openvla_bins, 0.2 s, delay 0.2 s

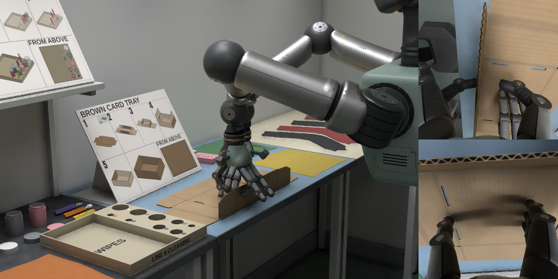R 94 142 1973, 0 97 25, -56 21 -80, 126, tips 0 -75 145, 23 74 147, 0 74 147, -23 74 146. L 73 151 1829, 2 97 24, -83 -11 54, 34, tips 0 28 129, 23 -101 130, 0 -24 130, -23 -101 130. Base. Camera 646, -1 -97 -25

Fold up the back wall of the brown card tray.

128 128 128 128 128 128 255 128 128 128 128 128 127 128 128 128 128 128 128 134 131 123 128 128 128 64 128 128 128 128 128 128 128 127 128 128 128 128 128 128 128
